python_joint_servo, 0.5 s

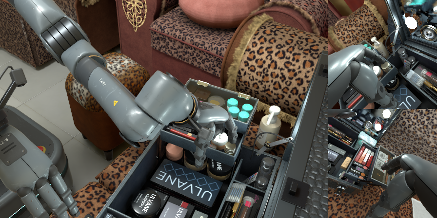R joints 79 61 -63 95 -115 73 -126, 618 -102 252, 0 0 -100, 100 0 0, 96, tips 17 -13 122, 29 106 123, 6 107 125, -18 107 121. L joints 66 5 -12 35 -17 -97 101, 753 222 174, 15 2 -99, -13 -99 -4, 57, tips 17 4 124, 28 -96 126, 6 -44 75, -13 -40 67. Torso joints 285. Camera 967 -234 734, -45 59 -67, 79 62 0
right.servo_j([1.371, 1.057, -1.102, 1.656, -2.005, 1.277, -2.204])
right.gripper.move(0.096)
right.move_thumb(0.017, -0.013, 0.122)
right.move_index(0.029, 0.106, 0.123)
right.move_middle(0.006, 0.107, 0.125)
right.move_ring(-0.018, 0.107, 0.121)
left.servo_j([1.160, 0.083, -0.212, 0.618, -0.303, -1.688, 1.756])
left.gripper.move(0.057)
left.move_thumb(0.017, 0.004, 0.124)
left.move_index(0.028, -0.096, 0.126)
left.move_middle(0.006, -0.044, 0.075)
left.move_ring(-0.013, -0.040, 0.067)
torso.move(0.285)

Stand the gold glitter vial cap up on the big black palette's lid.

left.servo_j([1.161, 0.132, -0.175, 0.610, -0.269, -1.642, 1.720])
left.gripper.move(0.027)
left.move_thumb(0.017, -0.018, 0.124)
left.move_index(0.026, -0.075, 0.125)
